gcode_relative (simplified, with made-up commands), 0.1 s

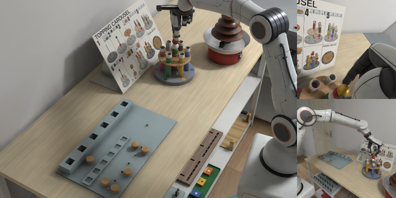R 643 -421 221, -1 0 -100, 45 -89 0, 14, tips 21 41 177, 22 91 179, 10 63 99, -14 59 88, -31 58 80. Base. Camera 115 1178 1290, 29 -70 -66, -92 -39 0

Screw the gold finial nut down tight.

G91 G1 X0.0 Y0.0 Z0.0 A0.0 B0.0 C0.0 S15.0
M100 (thumb) -6.8 2.0 -0.2
M100 (index) 5.1 -1.9 -0.2
